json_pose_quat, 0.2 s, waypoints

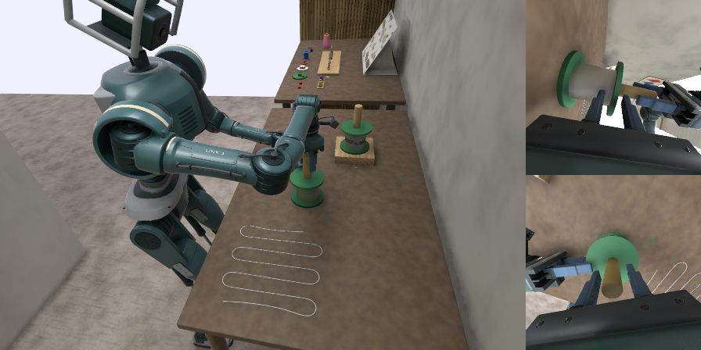R 460 11 148, 0 0 -100, 45 -89 0, 46. L 440 63 86, 34 -94 0, 0 0 100, 30. Base. Camera 378 -815 765, -7 78 -62, 100 1 -9
{"right": {"position": [0.460, 0.011, 0.148], "rotation": [0.001, 0.972, 0.233, -0.002], "gripper": 0.046}, "left": {"position": [0.440, 0.063, 0.086], "rotation": [0.697, 0.696, 0.123, 0.120], "gripper": 0.030}, "base": [0.000, 0.000, 0.000]}

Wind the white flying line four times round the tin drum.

{"right": {"position": [0.460, 0.011, 0.171], "rotation": [0.001, 0.973, 0.232, -0.002]}, "left": {"position": [0.434, 0.082, 0.087]}}
